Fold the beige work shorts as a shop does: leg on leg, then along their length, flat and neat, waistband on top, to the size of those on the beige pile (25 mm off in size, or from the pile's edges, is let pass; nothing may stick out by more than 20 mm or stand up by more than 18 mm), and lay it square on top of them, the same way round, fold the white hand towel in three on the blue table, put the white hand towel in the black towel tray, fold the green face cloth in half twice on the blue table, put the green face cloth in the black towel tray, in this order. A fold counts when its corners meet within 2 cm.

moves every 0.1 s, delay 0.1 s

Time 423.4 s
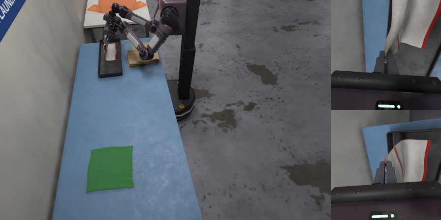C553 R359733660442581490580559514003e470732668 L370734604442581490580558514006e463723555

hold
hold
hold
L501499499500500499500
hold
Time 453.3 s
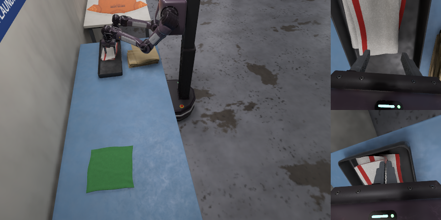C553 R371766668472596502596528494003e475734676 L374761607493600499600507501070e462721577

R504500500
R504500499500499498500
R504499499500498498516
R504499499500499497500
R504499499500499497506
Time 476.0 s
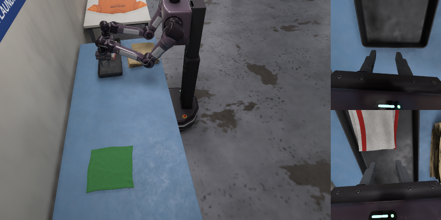C553 R374749599492600499599508507043e462722624 L378749546491600499599509508044e469723531

B494556503
B494559503
B494561503
B493563503
B493565503
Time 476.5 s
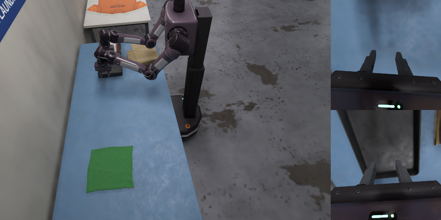C553 R380749566492600499599508508043e467722592 L384749512491600499599509509044e475723499

B493567503
B493568503
B493569503
B493569503
B493570503
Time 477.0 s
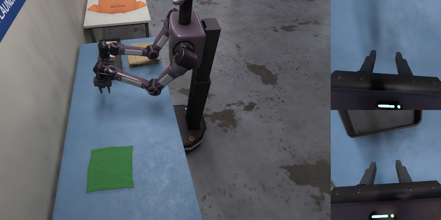C553 R386749531492600499599508509043e474722555 L391749478491600499599509510044e482723462

B493570504
B493570504
B492570503
B492570503
B493568503
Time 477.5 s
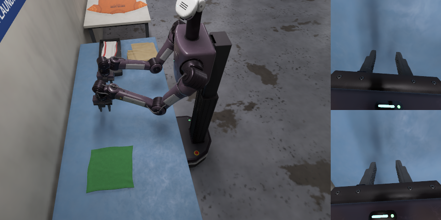C553 R394749487492600499599508511043e481722515 L400749433491600499599509511044e491723423

B493567503
B493566503
B494564503
B494562503
B494560503
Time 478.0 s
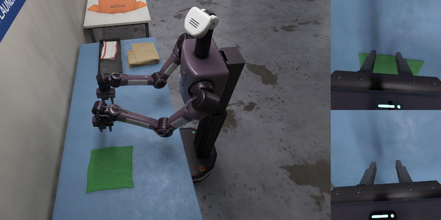C553 R402749449492600499599508512043e488722478 L408749395491600499599509512044e499723385

B494558503
B494555503
B494552502
B495549502
B496546502
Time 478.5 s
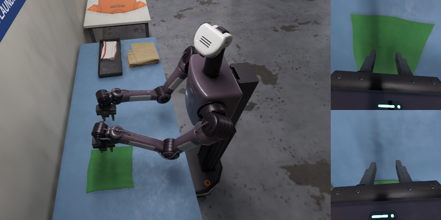C553 R409749416492600499599508513043e495722447 L416749363491600499599509513044e507723354

B496542502
B496539502
B496535502
B497531501
B497527501
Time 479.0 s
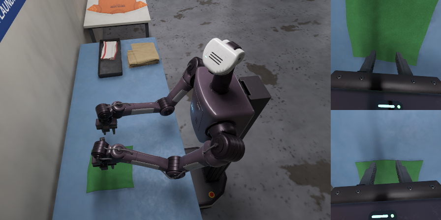C553 R414749392492600499599508514043e500722424 L421749339491600499599509514044e513723331

B497524501
B498519501
B499514501
B499510501
B499506500
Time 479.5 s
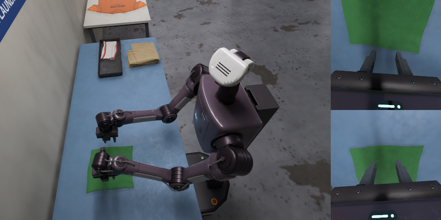C553 R417749380492600499599508514043e503722412 L424749327491600499599509514044e516723319

hold
hold
hold
hold
hold
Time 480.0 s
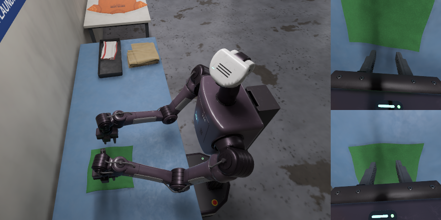C553 R417749379492600499599508514043e503722410 L425749326491600499599509514044e516723318

R500504499500500499500 L499504499500500499500
R498510499 L497510499
R496515500500501498500 L495515500500501498500
R496519500501501497500 L495518499501501497500
R496521499 L495521499501501497500
